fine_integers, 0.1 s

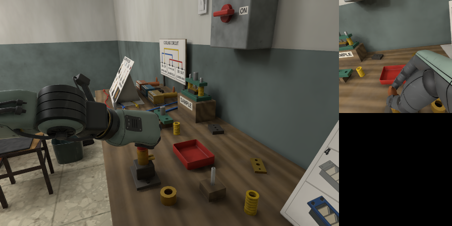R 502 255 139, -8 70 -71, 99 12 0, 4, tips 19 39 149, 22 72 150, 8 53 77, -13 51 68. Camera 562 -252 396, 4 93 -35, 100 -5 -3
50183,25546,13908,-16409,-18494,-6807,440,1907,3907,14863,2154,7207,15033,803,5307,7668,-1334,5061,6811

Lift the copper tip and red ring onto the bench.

50186,25550,15300,-16405,-18496,-6820,0,2033,5193,14451,2349,5896,14626,800,5385,7598,-1332,5105,6729
